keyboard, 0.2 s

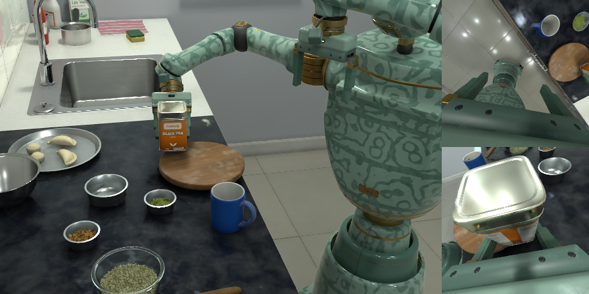R -120 669 1279, 7 64 -76, -100 0 -9, 73. L 222 414 1020, 0 100 0, -76 0 66, 110. Camera 736, 1 48 88, 100 -2 0

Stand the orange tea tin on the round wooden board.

R> d31 r1 s36 q8 x10
